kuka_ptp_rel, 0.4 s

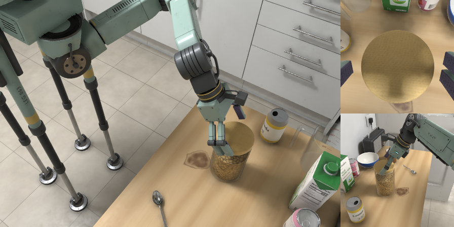R joints -70 107 77 119 98 76 -62, 762 67 178, 55 7 -83, 13 -99 0, 120. Torso joints 574. Camera 876 -412 842, -35 52 -78, 82 57 1

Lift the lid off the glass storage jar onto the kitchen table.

PTP_REL {A1 -0.04, A2 -0.15, A3 0.04, A4 -0.10, A5 -0.08, A6 -0.19, A7 0.62}
GRIP(85.9)
